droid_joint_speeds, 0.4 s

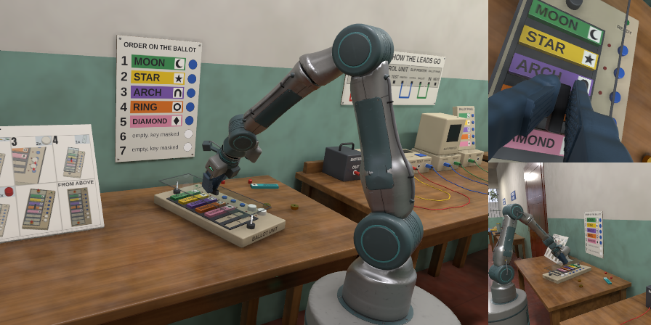R joints -30 13 123 -51 17 -131, 539 229 106, 58 7 -81, 39 -90 20, 11. Torso joints 37. Base. Camera -601 685 551, 86 -42 -28, -41 -91 10

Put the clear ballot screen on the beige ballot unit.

[0.00, 0.03, 0.02, -0.07, -0.04, 0.08, 1.00, 0.000, 0.000, 0.000, 0.000]
